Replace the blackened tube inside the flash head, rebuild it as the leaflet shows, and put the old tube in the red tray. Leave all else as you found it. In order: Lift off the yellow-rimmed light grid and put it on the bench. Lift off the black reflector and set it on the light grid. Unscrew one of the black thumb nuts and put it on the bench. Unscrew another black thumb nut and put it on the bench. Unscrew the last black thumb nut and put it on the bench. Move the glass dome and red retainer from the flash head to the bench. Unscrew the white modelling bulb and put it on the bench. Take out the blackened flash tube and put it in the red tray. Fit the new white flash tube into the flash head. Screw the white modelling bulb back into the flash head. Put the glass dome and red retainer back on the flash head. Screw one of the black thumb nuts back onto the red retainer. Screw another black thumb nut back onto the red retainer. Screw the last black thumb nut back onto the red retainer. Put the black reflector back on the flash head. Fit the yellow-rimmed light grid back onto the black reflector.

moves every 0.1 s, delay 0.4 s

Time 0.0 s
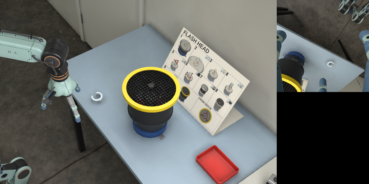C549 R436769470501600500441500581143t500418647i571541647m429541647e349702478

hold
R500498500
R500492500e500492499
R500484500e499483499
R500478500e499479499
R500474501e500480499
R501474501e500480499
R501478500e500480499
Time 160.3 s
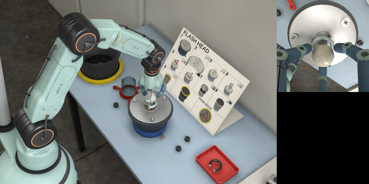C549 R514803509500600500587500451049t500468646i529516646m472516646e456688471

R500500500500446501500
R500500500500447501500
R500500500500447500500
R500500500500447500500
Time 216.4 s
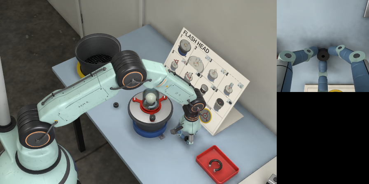C549 R555846486500600500491500600022t500482647i517510647m483510647e493725469

R500498500t500513494i483490490m516491491
R500490500
R500479500
R499465500
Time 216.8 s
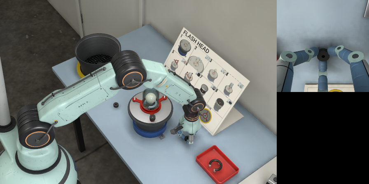C549 R555846486500600500491500600020t500483646i516509646m484509646e493725469

R499453500
R499448502
R498448504500501500500
R494448508
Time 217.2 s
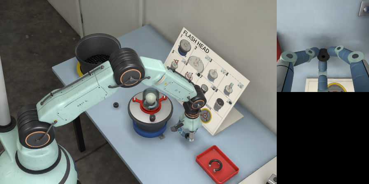C549 R555837486500600500491500600019t500484646i515509646m485508646e490719469

R490449512
R486453519
R482458526
R477466532
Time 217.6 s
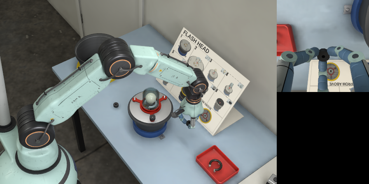C549 R553814488501600500492500600019t500484646i515509646m485508646e481707467

R473474536
R470480540
R470484540i484490491m515493492
R474490534
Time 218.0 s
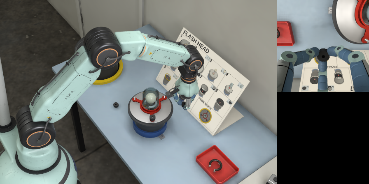C549 R546795499501600500492500600019t500484646i515509646m485508646e471698469

R480497527
R489507516
R495517507
R499528501
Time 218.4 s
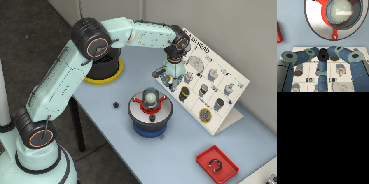C549 R533788515501600500492500600019t500484646i516509646m485509646e463694474

R500535500
R500531500
R500520500
R500510500
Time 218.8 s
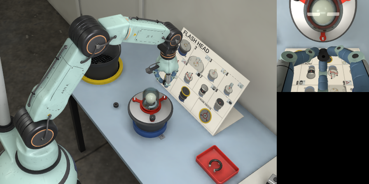C549 R530795519500600500492500600019t500484646i516509646m485509646e464695476

hold
R500500500
hold
hold
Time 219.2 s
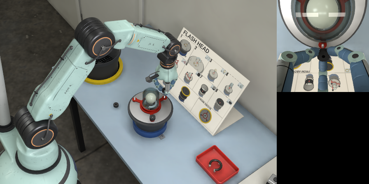C549 R530805520500600500492500600019t500484646i516509646m485509646e467699478

R500501499
R500503498
R500505499
R500505500
R500505500m514493493
R500506500
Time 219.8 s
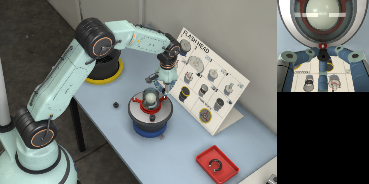C549 R530805519500600500492500600019t500484646i516509646m485509646e467699478

R500506500
R500506500
R500505500
R500505500
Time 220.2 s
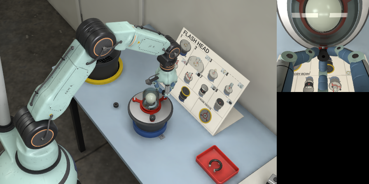C549 R530808519500600500492500600019t500484646i516509646m485509646e468700479

R500506500
R500506500
R500506500
R500506500
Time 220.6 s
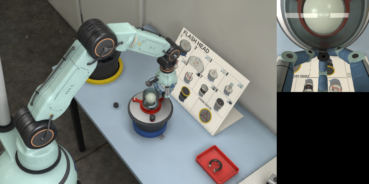C549 R530810519500600500492500600019t500484646i516509646m485509646e469701479

R500500500
hold
hold
hold
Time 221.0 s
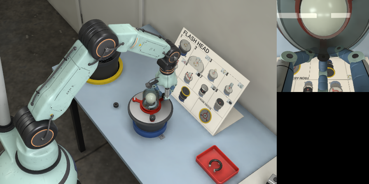C549 R530812519500600500492500600018t500484646i516509646m485509646e470701480

hold
hold
Ri485491491m513493493
Rt500505497i492495496m506497497
Rt500499500i500500501m499500500
Rt500498500i502501500m498501500
Rt500498500i502501500m498501500
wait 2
R506500501
R515501504
R512501507m501500500
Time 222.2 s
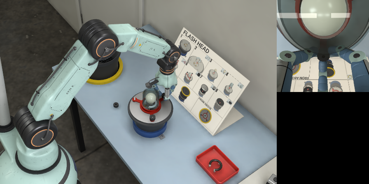C549 R530812519500600500492500600024t500481646i518510646m483510646e469701480

R502501510i494500498
R488500508i492498498
R477500504500500499500
R476501498i499499500
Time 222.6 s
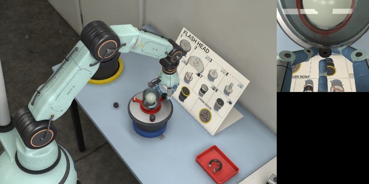C549 R533812521500600500492500600028t500481646i524512648m483510646e472704481

R485500493500500500500t500510497
R499500486t500509497
R509500480t500504498
R512501482t500499500m501495499
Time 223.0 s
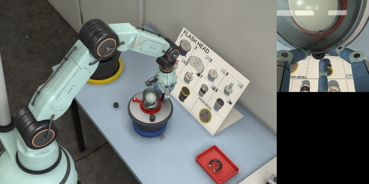C549 R527812522501600500492500600027t500475648i517510646m483510646e468701481

R513501490m500487498
R513501503t500498501m504486497
R514500517
R510501521m501499500
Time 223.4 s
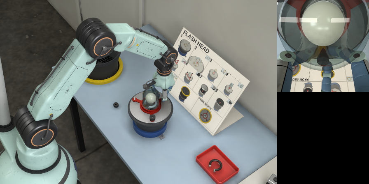C549 R529812516501600500491500600028t500483645i517510646m481521648e468700478

R501501518i490506498m500502500
R489501511i485506497
R478500504i491501498
R477500498i498500500
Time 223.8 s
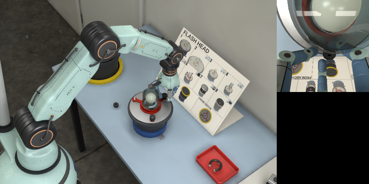C549 R533812520500600500491500600029t500481646i530505648m484508645e472704481

R486501493t500509498i501499501
R499501487t500508497
R508500480i502499500
R512500483t500500499m501495500
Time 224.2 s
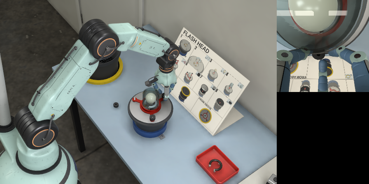C549 R527812522501600500492500600026t500475648i516511645m484510645e468701481

R513501490t500498501m501490499
R513502503m505489498
R514500516m503492498
R510500520i496502500m500497500
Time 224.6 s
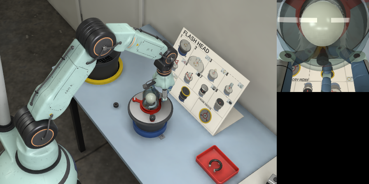C549 R529812516501600500491500600028t500483645i518510646m481521647e468700478

R501501518i489506499m499500500
R489501511i485505498
R478500504
R476501498t500505498i498500499
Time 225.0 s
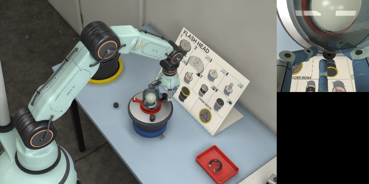C549 R533812520500600500491500600030t500481646i530506648m484508645e472704481

R485501493t500509497i501499500
R500500486t500509497
R509500480t500504499
R512501483t500500501m501495499
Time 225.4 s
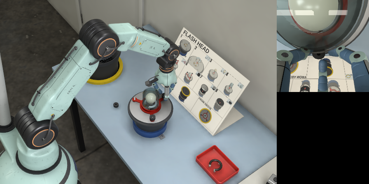C549 R527813522501600500492500600027t500475648i516511646m483510646e468701481

R513501490t500498501m501487499
R513501503m504487497
R514500516m503493498
R510501521m501499500
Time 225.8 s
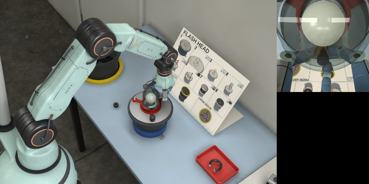C549 R529813516501600500491500600027t500483645i517510646m480520647e469700478

R501501518i489506499m500502501
R489501511i485505498
R478500504i491501498
R476500498i498499499
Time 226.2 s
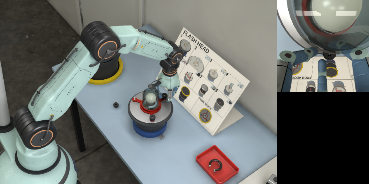C549 R533813520500600500491500600029t500481646i530506648m484507645e472704481

R485501494t500509497i501499500
R499501487t500508497
R509500480t500504498
R512500482t500499500i501500500m501495499
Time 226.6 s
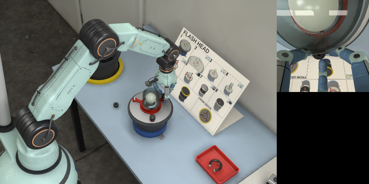C549 R527813521501600500492500600026t500476648i515511646m484510646e468701481

R513501490m502490498
R509501497m505489497
R505500500m503493497
Rm500497500
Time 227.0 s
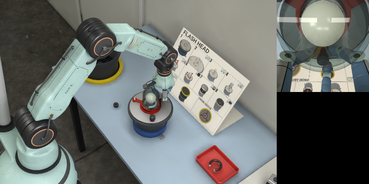C549 R529813516501600500491500600028t500483645i517510646m480520648e469700478

Rm499500500
Ri495500499m499502501
R505501507i495499499
R511501517i494499499
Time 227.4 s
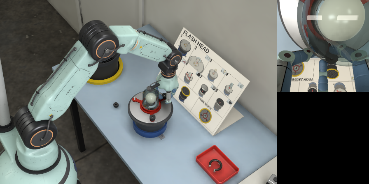C549 R531813515500600500492500600025t500481646i521510647m484508645e470701478

R509501520
R500501518i487504498
R490501512i483504497
R479501504i487502496
R476501498t500505499i499501500
